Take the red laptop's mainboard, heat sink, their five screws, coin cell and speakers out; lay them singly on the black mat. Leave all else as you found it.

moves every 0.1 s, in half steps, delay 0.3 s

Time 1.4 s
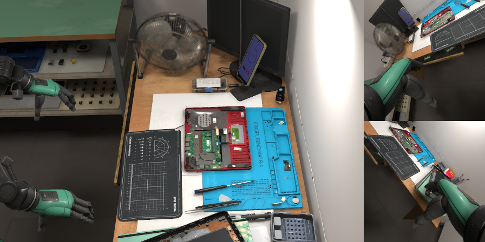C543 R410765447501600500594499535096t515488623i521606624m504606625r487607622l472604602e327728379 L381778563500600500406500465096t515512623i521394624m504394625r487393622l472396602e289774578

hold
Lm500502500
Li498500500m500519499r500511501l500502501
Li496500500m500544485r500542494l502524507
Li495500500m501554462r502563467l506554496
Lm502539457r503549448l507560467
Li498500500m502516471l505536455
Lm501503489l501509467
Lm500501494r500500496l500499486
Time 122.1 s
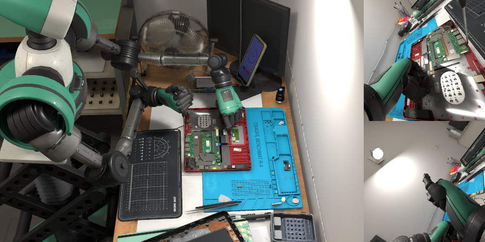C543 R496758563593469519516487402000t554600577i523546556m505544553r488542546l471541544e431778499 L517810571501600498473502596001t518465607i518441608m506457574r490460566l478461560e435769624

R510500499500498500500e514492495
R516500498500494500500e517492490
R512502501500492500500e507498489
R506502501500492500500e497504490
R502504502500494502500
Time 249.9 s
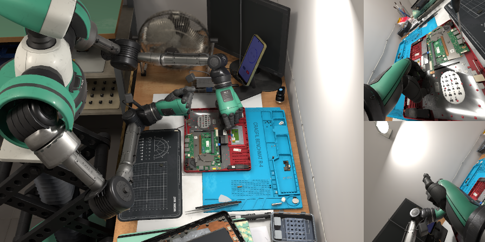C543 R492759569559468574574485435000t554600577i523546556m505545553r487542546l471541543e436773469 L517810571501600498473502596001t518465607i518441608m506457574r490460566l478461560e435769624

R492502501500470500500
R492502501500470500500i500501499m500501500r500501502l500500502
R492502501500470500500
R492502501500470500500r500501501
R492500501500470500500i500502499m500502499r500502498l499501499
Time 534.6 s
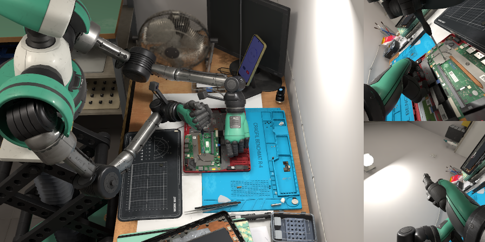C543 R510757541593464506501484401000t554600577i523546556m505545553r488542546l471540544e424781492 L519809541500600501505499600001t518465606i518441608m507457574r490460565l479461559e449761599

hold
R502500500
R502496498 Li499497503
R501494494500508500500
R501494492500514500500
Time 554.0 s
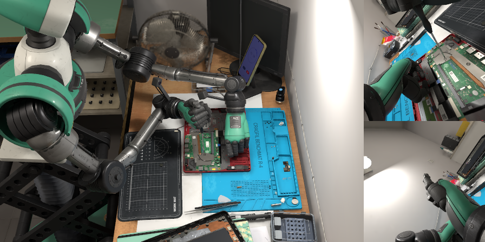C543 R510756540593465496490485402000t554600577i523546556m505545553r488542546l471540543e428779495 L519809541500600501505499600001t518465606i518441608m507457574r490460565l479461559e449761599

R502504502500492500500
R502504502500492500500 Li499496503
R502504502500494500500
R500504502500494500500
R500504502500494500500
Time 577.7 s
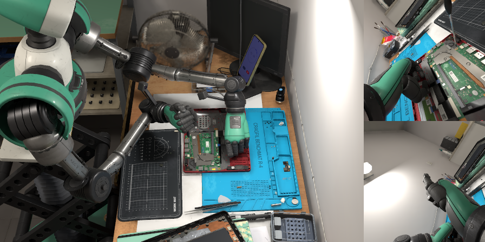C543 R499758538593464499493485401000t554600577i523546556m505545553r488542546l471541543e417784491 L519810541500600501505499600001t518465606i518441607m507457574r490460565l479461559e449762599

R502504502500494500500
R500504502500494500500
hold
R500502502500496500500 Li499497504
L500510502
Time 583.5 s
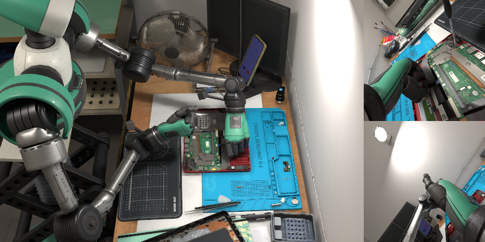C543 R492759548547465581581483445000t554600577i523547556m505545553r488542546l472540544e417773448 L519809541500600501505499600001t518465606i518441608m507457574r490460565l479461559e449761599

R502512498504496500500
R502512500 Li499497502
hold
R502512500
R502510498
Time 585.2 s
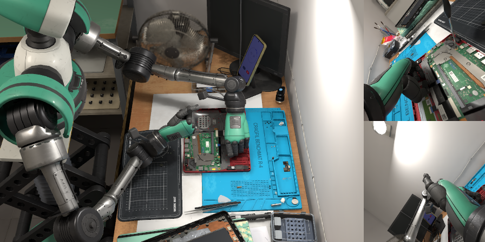C543 R489759547529464589591483464000t554600577i523546556m505545553r488542546l471540544e420766441 L519809541500600501505499600001t518465606i518441608m507457574r490460565l479461559e449761599

R490508497502460500500
R492506497500458500500
R491506495500458502500
R493506493502460502500
R493506493502460502500
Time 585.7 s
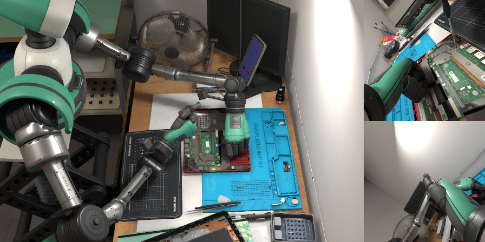C543 R485759547497464593598482496000t554600577i523547556m505545553r488542546l471540544e427756435 L519809541500600501505499600001t518465606i518441608m507457574r490460565l479461559e449761599

R493506493502458500500
R493508493502458500500
R493506493502458502500
R495506492500458502500
R495506492500458502500
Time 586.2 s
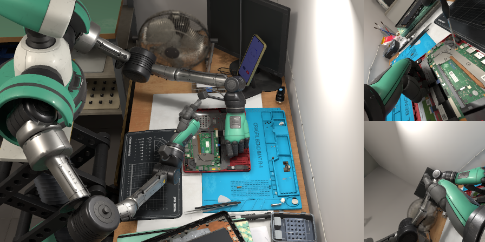C543 R481759545465465587594482530000t554600577i523547556m505545553r488542546l471540544e435747435 L519809541500600501505499600001t518465606i518441608m507457574r490460565l479461559e449761599

R495506490502458502500
R495506490502460502500
R497506490502460500500 Li499497504
R497506492502466502500
R499504494502474502500
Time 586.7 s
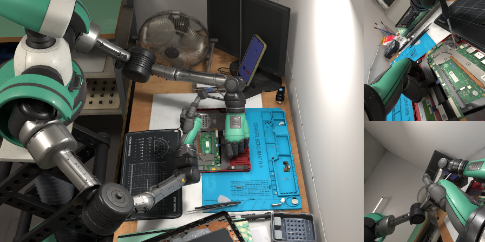C543 R478759543440465572580483558000t554600577i523547556m505545553r488542546l471540544e442743439 L519809541500600501505499600001t518465606i518441608m507457574r490460565l479461559e449761599

hold
R502506500502494502500
hold
R500504500
Li499496503
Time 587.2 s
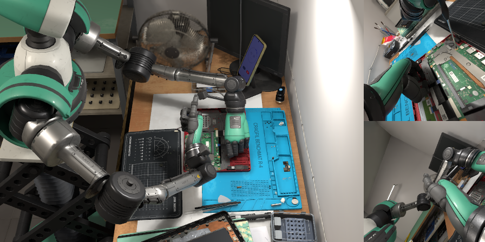C543 R477759540424466556563483576000t554600577i523547556m505545553r488542546l471540544e448741444 L519809541500600501505499600000t518465606i518442608m507457574r490460565l479461559e449761599

hold
R502500500500500500500
R502494500
R502490500502500502500
R502490504504506504500
R503496506502518502500m500502499
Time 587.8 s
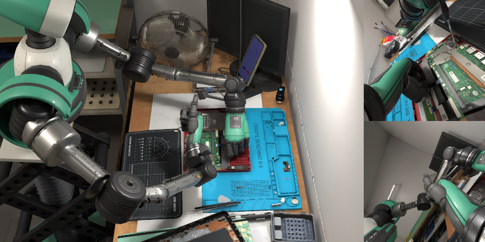C543 R477759540424467556563483576000t554600577i523546556m505545553r488542546l471540544e448741444 L519809541500600501505499600001t518465606i518441608m507457574r490460565l479461559e449761599

R507500509500534502500i500501499 Li499496502
R509500513500550502500 L498512502
R514500517502566502500i500501500m500501500r500501502l500500502
R516500519500578500500
R518500518500584502500i500501499r500501501e426556479 Li499496503
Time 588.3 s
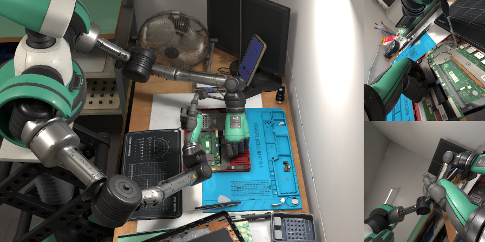C543 R478757542431465564572483568000t554600577i523546556m505544553r488542546l471540543e445742441 L519809541500600501505499600001t518465606i518441608m507457574r490460565l479461559e449761599

R520498516500584502500i500501499r500501500l500501501
R521498512500586502500i500502498m500503499r500502498l500501499
R523500508502586502500l499502497
R526500501502588502500e430598567
R528500497502588504500e444590586
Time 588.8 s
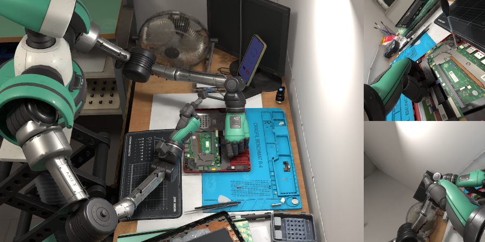C543 R485757548491464593598482503000t554600577i523546556m505544553r488542548l471540546e425758436 L519810541500600501505499600001t518465606i518441607m507456574r490460565l479461559e449761599

R527502493500588504500l500501499
R525502491500588504500 Li499497504
R523502488502590502500
R519500486502590502500e484546640
R516502482502588502500e498528639
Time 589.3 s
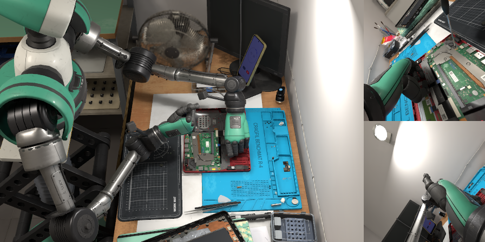C543 R493757547556464575575483436000t554600577i523546556m505544553r488542547l471541543e411780458 L519810541500600501505499600001t518465606i518441607m507456574r490460565l479461559e449762599

R514502480502584502500e507512634
R512500479502576502500e516500617
R508498483502564502500e531490587
R503500488500546502500e539486552
R501500494500530500500e539486524 Li499496503
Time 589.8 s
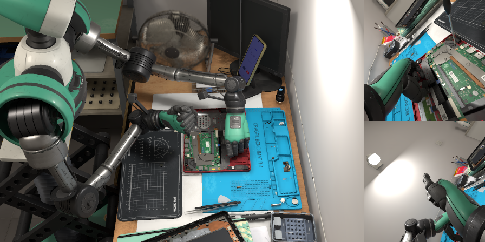C543 R498758540592464517512484402000t554600577i523546556m505544553r488542547l471541543e410786490 L519809541500600501505499600001t518465606i518441608m507457574r490460565l479461559e449762599

R502502498502510500500
R502502502502494500500i500502499m500502499
R500504504500486500500
R500504504500486500500
hold
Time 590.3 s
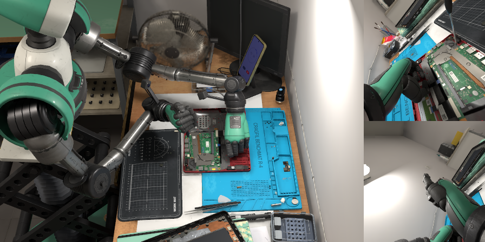C543 R499758537593464491485485402000t554600577i523546556m505544553r488542547l471541543e416784496 L519809541500600501505499600001t518465606i518441608m507457574r490460565l479461559e449762599

hold
hold
R502502502498496500500
R504504504498494500500
R502506504500492500500
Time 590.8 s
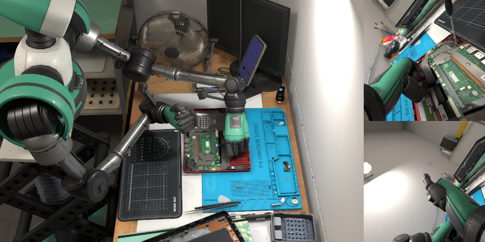C543 R499758538593464498492485401000t554600577i523546556m505544553r488542547l471541543e415784493 L519809541500600501505499600001t518465606i518441608m507456574r490460565l479461559e449762599

R502504502500492500500
R500504502500494500500
R500506502500494500500
Ri500501500m500501500r500501501l500500502
R502506500500496500500
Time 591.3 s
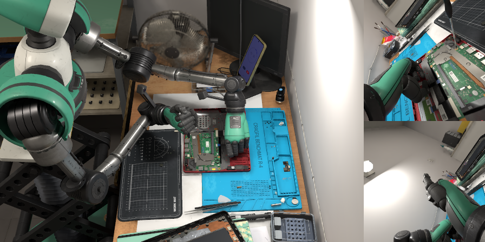C543 R499759539593464504498485401000t554600577i523546556m505544553r488542547l471540543e415785491 L519809541500600501505499600001t518465606i518441608m507456574r490460565l479461559e449762599

R502506500 Li499496502
R502506500500498500500l500501501
Ri501502498m500503499r499502498l500502497
hold
Li499497503
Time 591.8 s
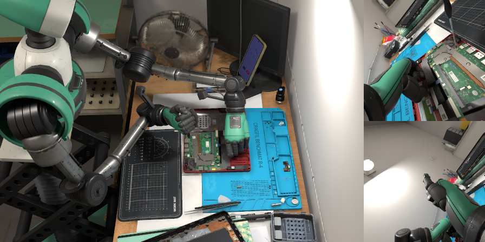C543 R499759539593464506501484401000t554600577i523546557m505544553r488542548l471540545e414785490 L519809541500600501505499600001t518465606i518441608m507456574r490460565l479461559e449762599

R502498500
R502494498i500502499
R502492496500508498500
R504494496500516498500r500502499
R504496496500518500500m500502499l499501499
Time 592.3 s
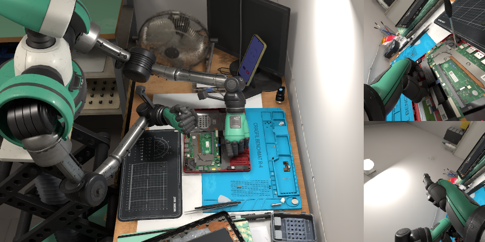C543 R499759539593465507501484401000t554600577i523546556m506545553r487542547l471541543e414785490 L519810541500600501505499600001t518465606i518441607m507456574r490460565l479461559e449762599

R502498496502514500500
R500502498502506500500 Li499497504
R500504502500496500500e505500491
R502502502500492500500
R502502502500492500500
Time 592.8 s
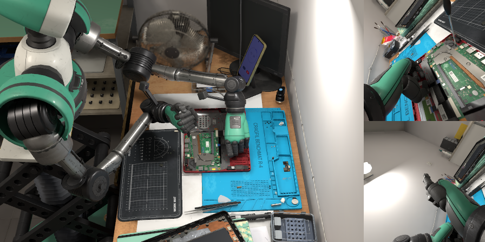C543 R499758538593464496490485402000t554600577i523546556m506544553r487542546l471541543e415784495 L519809541500600501505499600001t518465606i518441608m507456574r490460565l479461559e449762599

R502504502500492500500
R500506504500492500500
R500504502500494500500
R500504502500494502500 Li499496503
R500504502500494502500
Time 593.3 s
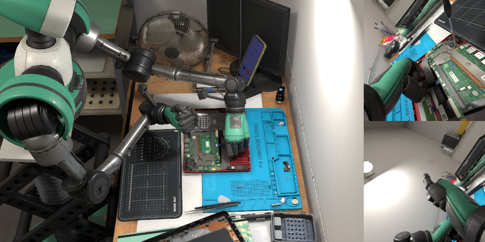C543 R500759539593463502497485401000t554600577i523546556m506544553r487542546l471541543e415785492 L519809541500600501505499600001t518465606i518441608m507457574r490460565l479461559e449762599

hold
R500504500500498500500i500501500m500501500r500501502l500500502
Ri500501499
Rr500501501
Ri500501499l500501501
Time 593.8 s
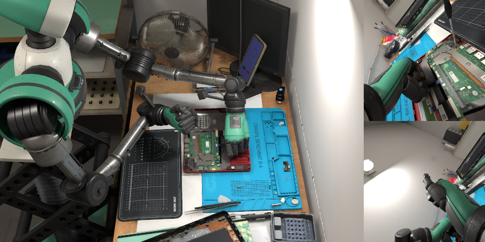C543 R499759539593464506501485401000t554600577i523546556m506544553r487542547l471540544e415785490 L519809541500600501505499600001t518465606i518441608m507457574r490460565l479461559e449762599

Ri500502499m500503499r500502497l500502497
R504502500
R506502499500498498500
R504504502500492498500
R500504504500484498500
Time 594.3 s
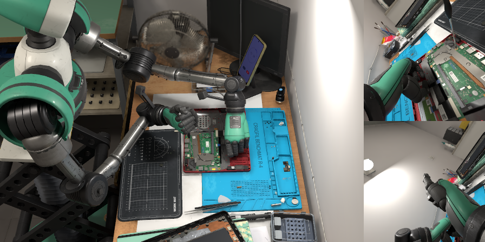C543 R499759539593465506501485401000t554600577i523546556m506545553r488542547l471541544e415785490 L519809541500600501505499600001t518465606i518441608m507457574r490460565l479461559e449762599

R497504506500472500500
R495504509500464500500 Li499496502
R495502509500460498500
R493504511500458498500
R493504509500458498500
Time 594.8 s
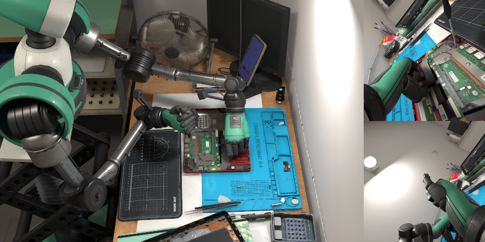C543 R499759541591464523518484403000t554600577i523546556m506545553r488542546l471541543e413785483 L519809541500600501505499600001t518465606i518441608m507457574r490460565l479461559e449762599

R493504509500458498500
R491504507500458498500 Li499497503
R491504507502458500500
R490504505502456500500
R490504505500456498500
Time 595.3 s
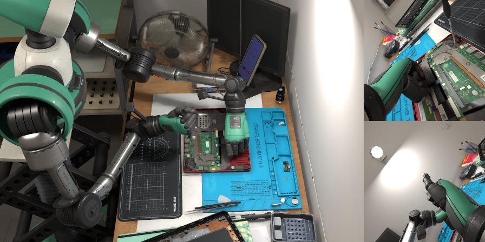C543 R497759545579464550548484414000t554600577i523546556m506545553r488542546l471541543e413784470 L519810541500600501505499600001t518465606i518441607m507456574r490460565l479461559e449762599

R490504505500458498500
R490504505500458498500
R488502503502458500500 Li499497504
R490504501502458500500
R490504501502458500500
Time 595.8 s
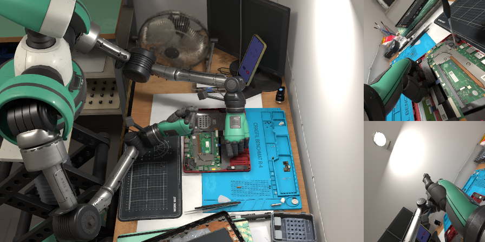C543 R493759547553464577578483439000t554600577i523546557m506545553r488542546l471541543e415776452 L519810541500600501505499600001t518465606i518441607m507456574r490460565l479461559e449762599

R490504501500458498500
R490504499500458500500
R490504499500458500500
R490504497500456500500
R490504497502456500500
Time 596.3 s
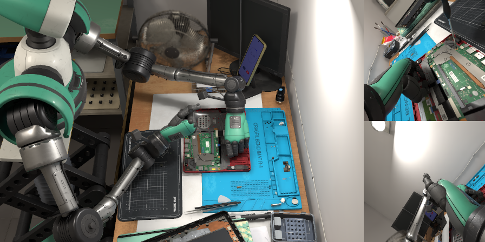C543 R488759548522464591594483470000t554600577i523547557m506545553r488542546l471541543e420766441 L519809541500600501505499600001t518465606i518441608m507457574r490460565l479461559e449762599

R492504497502458500500
R492504497500458500500 Li499496503
R491504495500458500500
R491504493502458500500
R493504493502458500500
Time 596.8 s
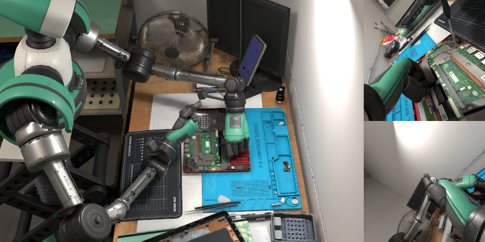C543 R484759547489465593598483506000t554600577i523547557m506545553r488542546l471541543e428755435 L519809541500600501505499600001t518465606i518441608m507457574r490460565l479461559e449762599

R493504493500456500500
R493502493500456500500
R495502490502458500500
R495504490502458500500
R495504490502458500500
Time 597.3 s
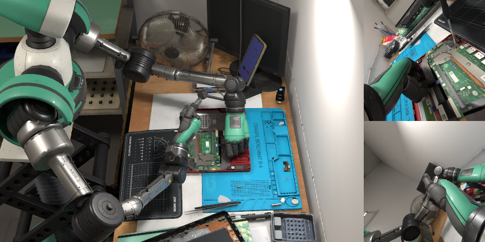C543 R481759545459465584591483537000t554600577i523547557m506545553r488542546l471541543e435748435 L519809541500600501505499600001t518465606i518441608m507457574r490460565l479461559e449762599

R495504490502456500500
R497502490502456500500 Li499496502
R497502490500456500500
R499504490500458500500
R499504490502458500500
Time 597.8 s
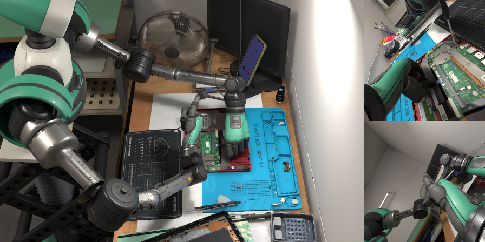C543 R478759542430465562570483569000t554600577i523547557m506545553r488542546l471541543e446742442 L519809541500600501505499600001t518465606i518441608m507457574r490460565l479461559e449762599

R499500490502458500500
R499500488502456502500i500501499m499501499r500501502l500501502
R501502488500458502500 Li499497503
R501502492500466500500i500502498m500502499r500502499l499501500
R501502494500476500500m500503499l499501498
